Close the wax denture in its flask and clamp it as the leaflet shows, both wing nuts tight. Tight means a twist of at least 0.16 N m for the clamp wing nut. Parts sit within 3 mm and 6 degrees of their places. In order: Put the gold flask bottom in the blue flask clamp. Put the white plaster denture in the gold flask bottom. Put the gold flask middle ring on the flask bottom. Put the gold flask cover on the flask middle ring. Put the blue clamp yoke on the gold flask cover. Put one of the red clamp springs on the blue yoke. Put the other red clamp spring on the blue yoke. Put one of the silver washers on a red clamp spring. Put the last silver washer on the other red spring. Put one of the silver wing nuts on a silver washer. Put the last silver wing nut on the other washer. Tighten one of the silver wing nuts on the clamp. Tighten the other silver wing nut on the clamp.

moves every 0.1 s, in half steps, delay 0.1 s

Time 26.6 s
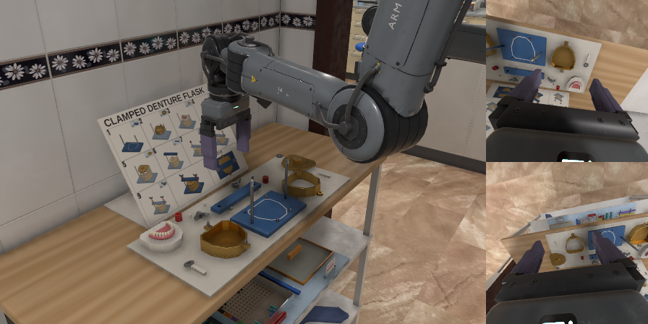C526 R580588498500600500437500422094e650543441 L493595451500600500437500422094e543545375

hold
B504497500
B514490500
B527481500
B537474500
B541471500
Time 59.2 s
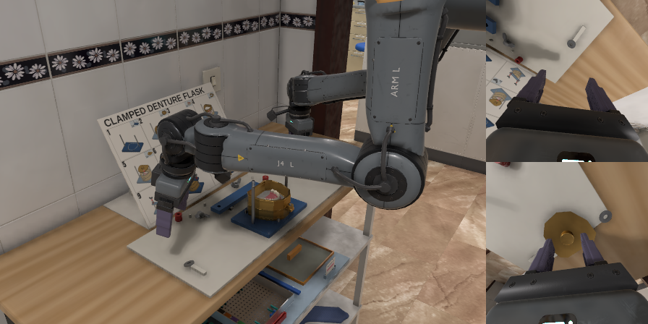C526 R546646560501600500467500594052e596564494 L464624437482597516475511404078e554569387

R498522501
R498520499499498502500
R500512500
R500506500502500501500
hold
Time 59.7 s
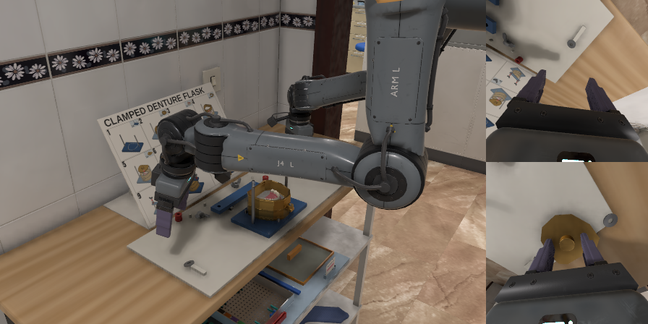C526 R546651560500600499466500594052e594564494 L464624437482597516475511404078e554569387

hold
hold
R502500501500500500460
R502500501500500500460
R500500500500500500460
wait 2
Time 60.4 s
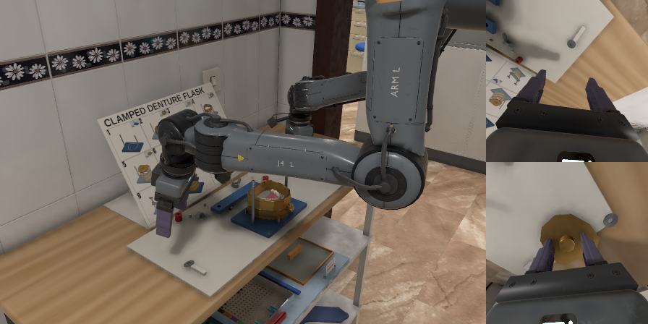C526 R546652560500600500466500594048e594564494 L464624437482597516475511404078e554569387

R500500500500500500460
hold
hold
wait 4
R499470498500498500500
R496438491500492500500
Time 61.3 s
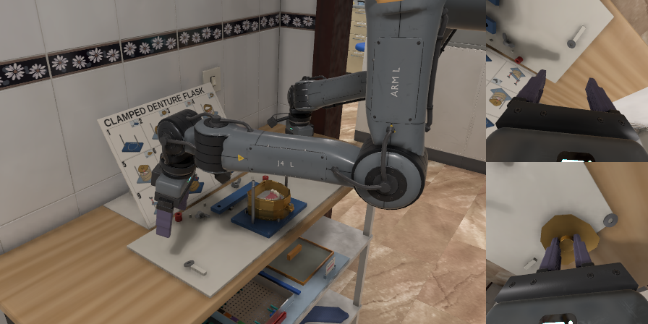C526 R546651560500600500466500594027e594564494 L464624437482597516475511404078e554569387

R489418472500480500500
R479412450500466500500
R471418432500456500500
R468430421498450499500
R468442414498444499500
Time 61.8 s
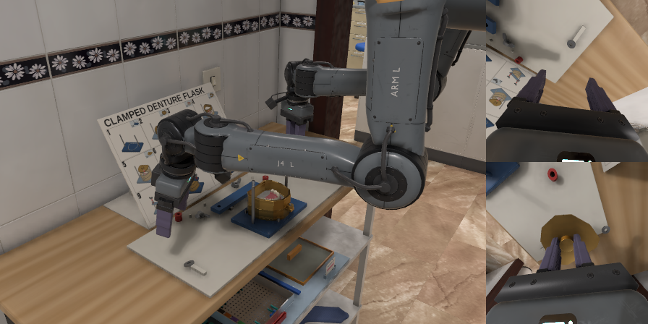C526 R541629548499600501441499580027e606567492 L464624437482597516475511404078e554569387

R468448414498442499500
R470452415498442499500
R467456416500442500500
R467460416500442500500e507502496
R465462416498442499500e498502491
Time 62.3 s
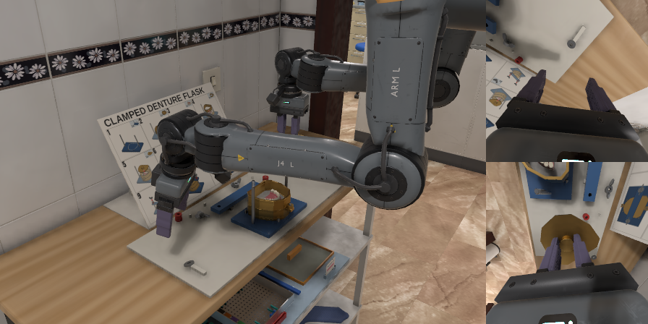C526 R533617524500600500407500538027e615568495 L464624437482597516475511404078e554569387

R465464411498442501500e490500491
R463468409499442502500
R466478407500446500500
R467490412500452500500
R470518427500458500500
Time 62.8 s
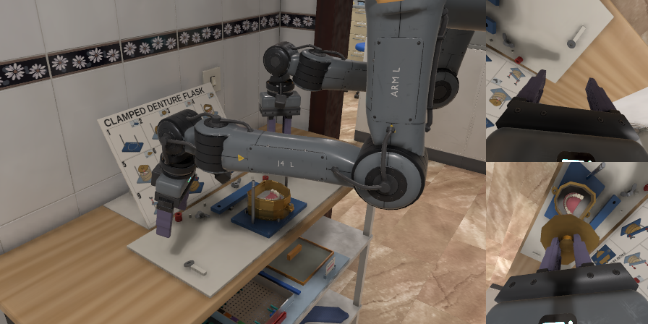C526 R525610502500600500401500489027e612568493 L464624437482597516475511404078e554569387

R480548447498466499500
R490572468498478499500
R494584484499488502500
R498572493499494502500
R501552498
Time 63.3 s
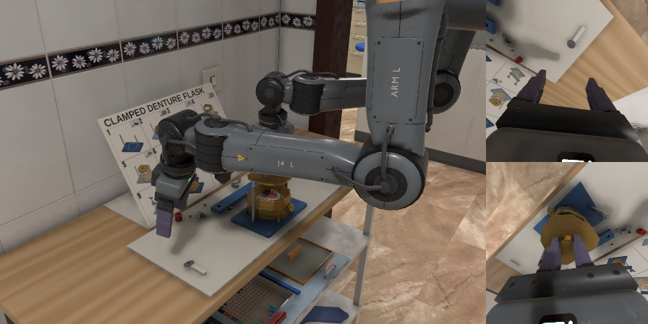C526 R520624489500600500407500462027e609568485 L464624437482597516475511404078e554569387

R499526502
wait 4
R500498500
hold
hold
R499500502500498500500
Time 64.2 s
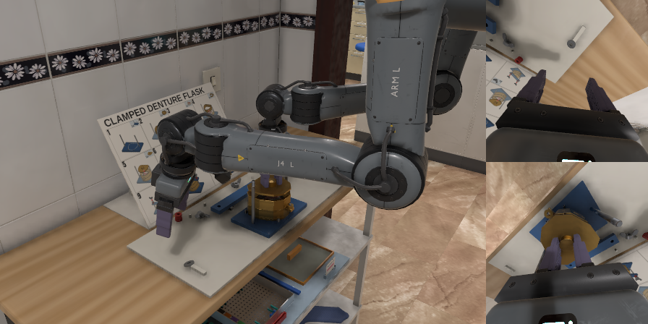C526 R520632488500600499408500462027e609568482 L464624437482597516475511404078e554569387

R499502502497496497500
R498504501497496497500
R496506501498496499500
R499508502
R502508501
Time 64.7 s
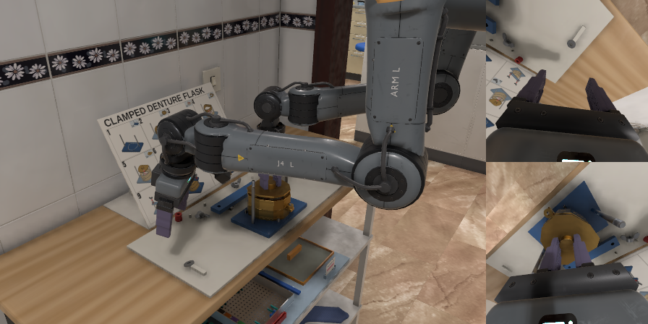C526 R519634489501600497409500459027e607568481 L464624437482597516475511404078e554569387

R500508500
R498508501
hold
R499500502
hold
hold
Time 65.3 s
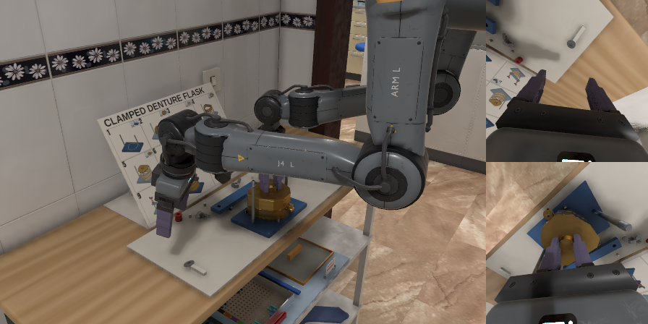C526 R520636489501600497409500459027e607568481 L464624437482597516475511404078e554569387

R500498500
hold
hold
hold
R499500502500500500517
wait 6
R500500500
hold
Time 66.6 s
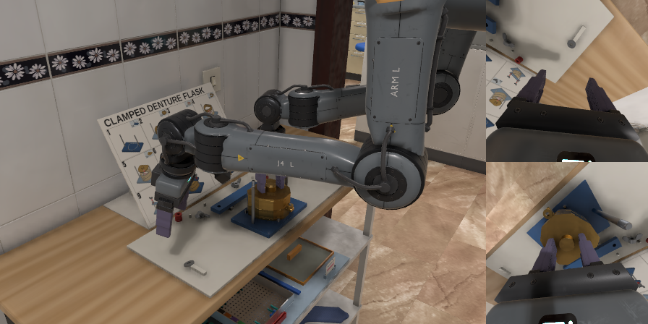C526 R520636489501600497409500459044e607568481 L464624437482597516475511404078e554569387

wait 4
Le492500492
Le484502483
Le480502482
Le479500486
Le477500487
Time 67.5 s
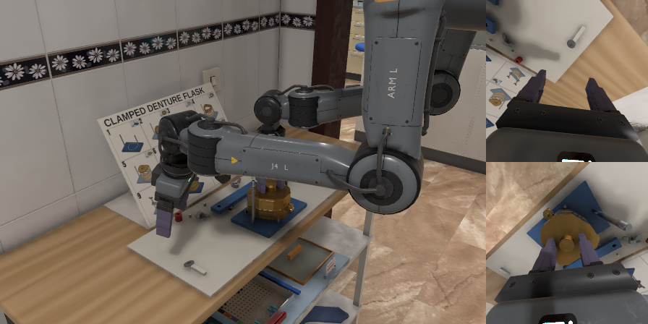C526 R520636489501600497409500459044e607568481 L464624437481597516475511404078e551569384

Le473500486
Le471500484
Le468498481
R501482502 L508500517501494498470e472498490
R503448505 L525500551502484494500e483500510
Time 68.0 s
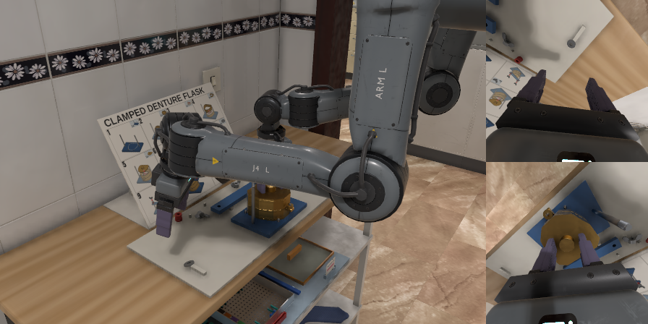C526 R520636489501600497409500459044e607568481 L464624437481597516475511404078e543569378

R512424522503500503500 L542502587501472490500
R526420547505500505500 L554504611500456485500
R544436573505500505500 L562506621500442484500
R559460595508500508500 L563510624499434483500
R569484611510500509500 L562514621499432483500
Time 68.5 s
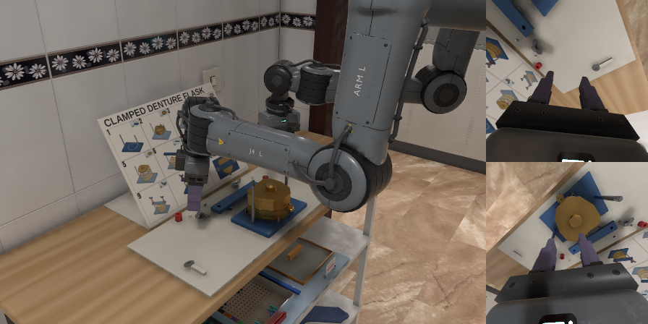C526 R525618498498600500409498459044e615569487 L475625461487599511510512401048e538569386

R573504618510500509500 L562518621496432484500
R569514617511500511500 L560524619496436486500
R568520614511500511500 L558530618494442490500
R568524613509500511500 L552540604496452493500
R567526610510500509500 L537550577497470495500e486466579
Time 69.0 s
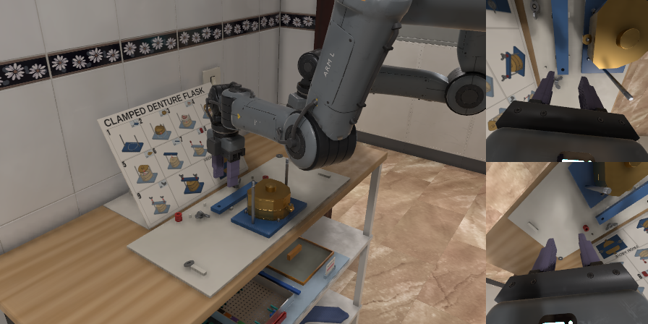C526 R544618530487599509410492458044e630569482 L492631494498600501567503426048e532565412

R559526593509502507500 L523560544499484498500e480470557
R545522569505502504500 L510562517e482478534
R529514544503500503500 L503550503
R513508520 L501526498
hold
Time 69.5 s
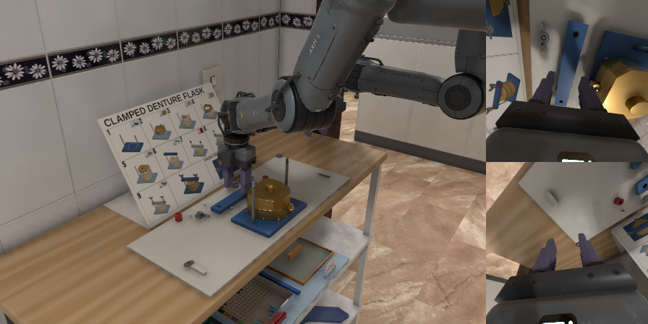C526 R558624552481597515410489458044e623569473 L498646506500600499578500438048e527557428

hold
hold
hold
hold
hold
L500506500
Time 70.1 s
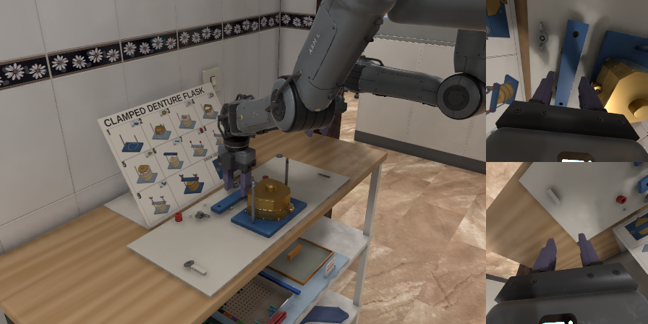C526 R558624553481597515410489458044e623569473 L498647506500600500578500437048e527557428

L500512500
L499518502
L499520502500502500500
L500516500
L500512500
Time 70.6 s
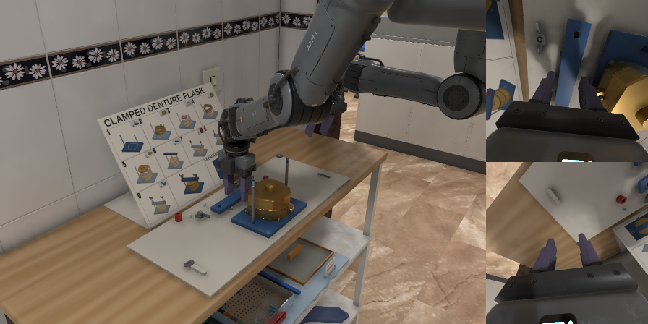C526 R558624553481597515410489458044e623569473 L498651506500600500577500437048e526556430

hold
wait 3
L500500500500500500460
L500500500500500500460
L500500500500500500460
hold
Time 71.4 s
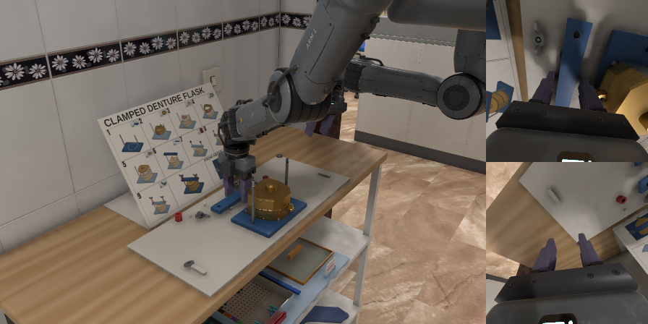C526 R558624553481597515410489458044e623569473 L498652506500600500577500437048e526555431

L500500500500500500460
L500500500500500500468
hold
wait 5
L502472499
L508440494
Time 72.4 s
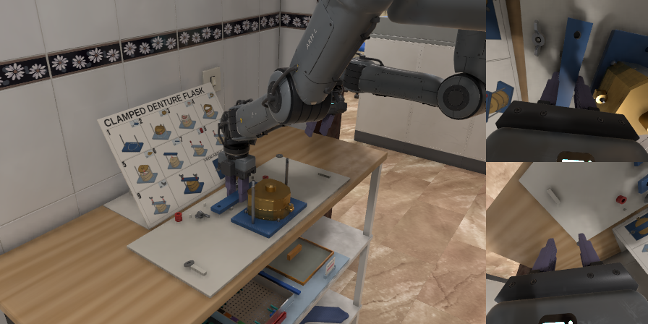C526 R558624553481597515410489458044e623569473 L498652506500600500577500437031e526555431

L519416485
L530406475500498500500
L543406466
L551414460501498498500
L554424457
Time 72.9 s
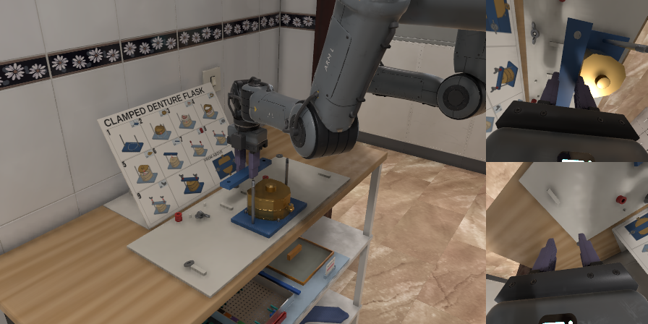C526 R558624553481597515410489458044e623569473 L506628499500600500578500437031e535564415

L553432459
L548448463
L540468470
L524500480
L510522493500498500500
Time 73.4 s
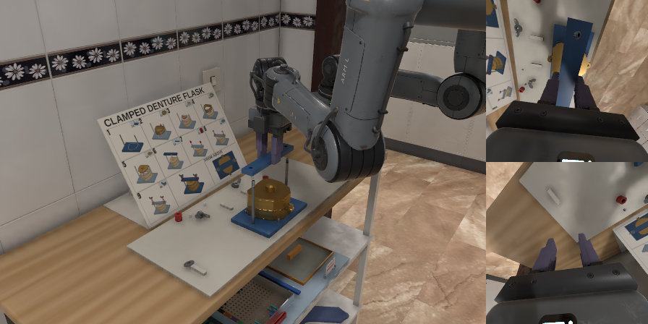C526 R558624553481597515410489458044e623569473 L519615489500600501578500438031e542568402

L502518499
hold
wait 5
L500498500
L499502502
L499506502
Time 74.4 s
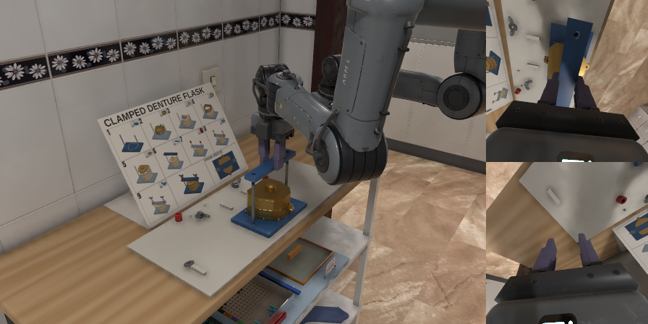C526 R558624553481597515410489458044e623569473 L520619488500600501579500439031e542568401

L499506502500502500500
L498508499
L498508499
L500508500
L500508500
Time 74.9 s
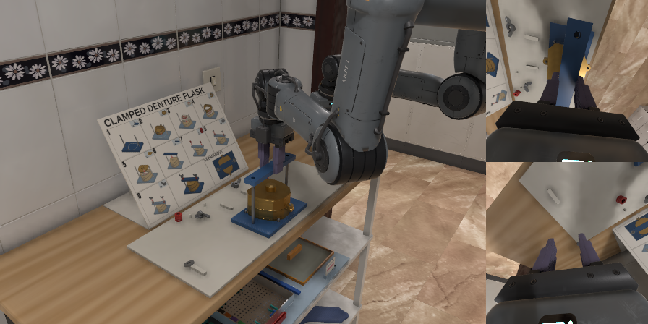C526 R558624553481597515410489458044e623569473 L519622488500600500578500438031e542568401

L500508500
L500508500
L500508500
L500506500
L499506502
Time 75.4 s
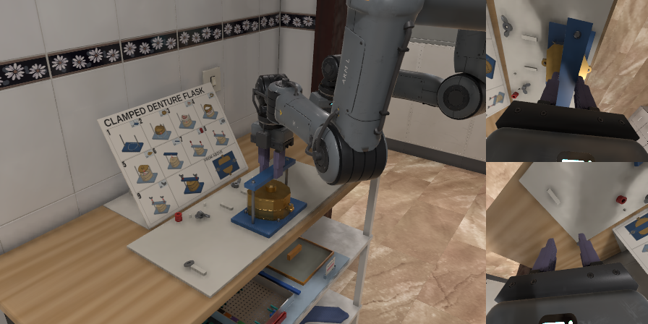C526 R558624553481597515410489458044e623569473 L520625488500600500578500438031e542568401

L499508502
L500508500
L500506500
L500508500
L499508502
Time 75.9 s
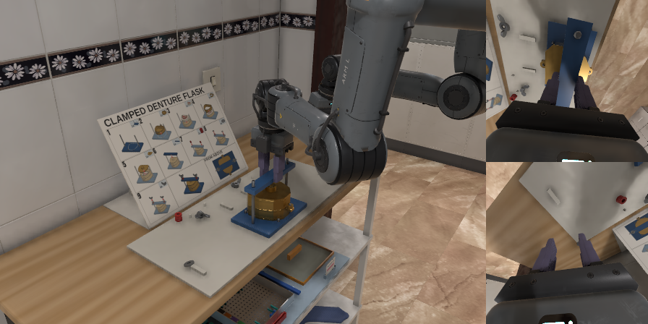C526 R558624553481597515410489458044e623569473 L520628488500600500578500438031e542568401

L500508500
L498506499
L498506499
L499508502
L499508502
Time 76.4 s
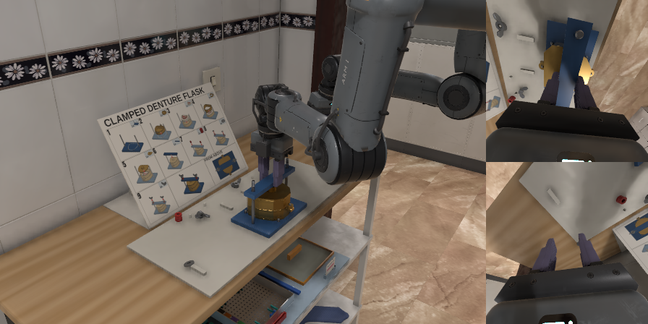C526 R558624553481597515410489458044e623569473 L519631488500600500578500438031e542568401

L500506500
L500502500
hold
hold
L500496500
hold
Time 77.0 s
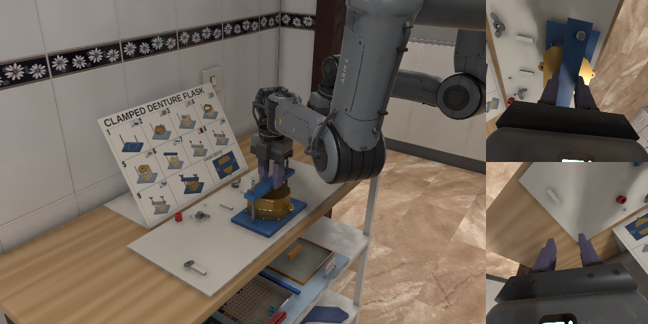C526 R558624553481597515410489458044e623569473 L519632489500600500578500438031e542568401

hold
hold
L499500502500500500514
hold
hold
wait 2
